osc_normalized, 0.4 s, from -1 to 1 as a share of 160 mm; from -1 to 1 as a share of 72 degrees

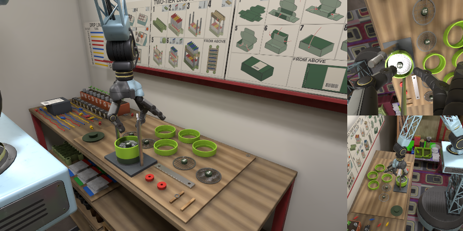R 532 223 933, 1 0 -100, 96 -29 1, 41, tips 0 -33 176, 30 125 157, 0 31 178, -30 124 157. Base. Camera 81 -400 1275, 69 62 -38, 66 -75 -2

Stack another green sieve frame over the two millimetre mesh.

[0.319, 0.083, 0.026, -0.004, -0.014, 0.207, -0.01, 0.000, -0.088, 0.001, 0.000, 0.000, 0.000, 0.000, 0.091, 0.001, 0.000, 0.000, 0.000, 0.000, 0.000, 0.000]
